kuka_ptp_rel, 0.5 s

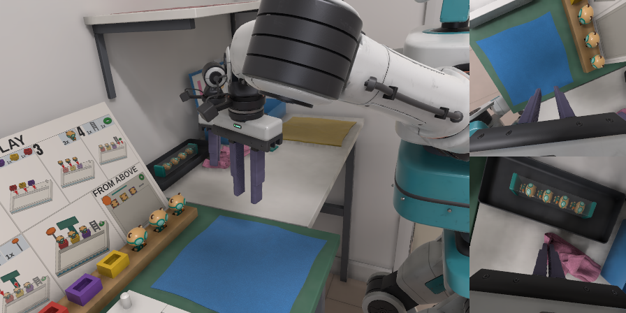R joints 87 -1 -85 36 -99 86 -152, 637 -49 21, 10 1 -99, 17 -99 1, 5. L joints 132 53 -125 121 -71 74 -46, 394 225 105, 7 -5 -100, 96 -25 8, 33. Torso joints 267. Base. Camera 110 786 459, 44 -80 -40, -89 -45 -8

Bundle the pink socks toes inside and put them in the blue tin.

R: PTP_REL {A1 1.37, A2 -3.74, A3 -1.59, A4 -2.76, A5 -1.35, A6 1.65, A7 0.79}
R: GRIP(47.9)
